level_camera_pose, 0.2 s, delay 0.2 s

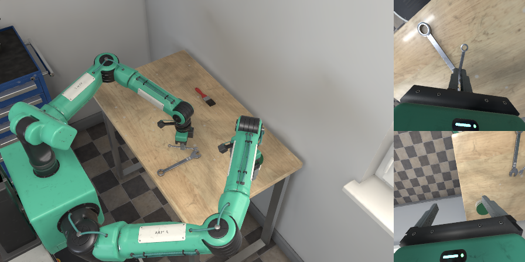R 174 1166 875, 0 100 0, -55 0 83, 110. L -51 1351 1121, -1 100 0, 15 1 99, 7. Camera 1424, 0 74 67, 100 -1 0
R544792469500600500445500583110 L487838530499600500515501599007

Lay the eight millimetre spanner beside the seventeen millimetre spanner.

L498838504499600500473500596000
